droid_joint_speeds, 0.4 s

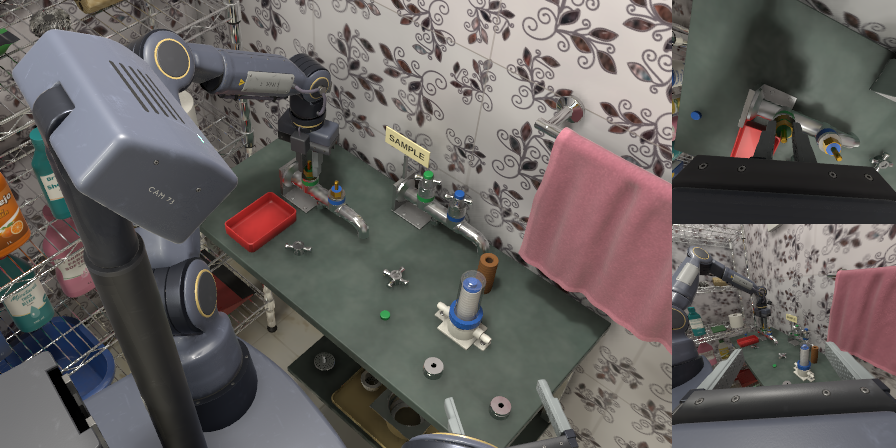R joints 49 4 -2 133 60 88 26, 310 -209 293, 45 89 -7, 89 -44 5, 110. L joints 46 36 30 85 138 -61 25, 474 440 104, 0 1 -100, 46 -89 0, 21. Torso joints 498. Base. Camera -113 -440 1123, 39 53 -75, 80 -60 0

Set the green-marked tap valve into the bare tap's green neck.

[0.00, 0.00, 0.00, 0.00, 0.00, 0.00, 0.00, 0.00, 0.23, 0.09, 0.38, 0.01, -0.24, -0.11, -1.94, 0.84, 0.000, 0.000, 0.000, 0.000]
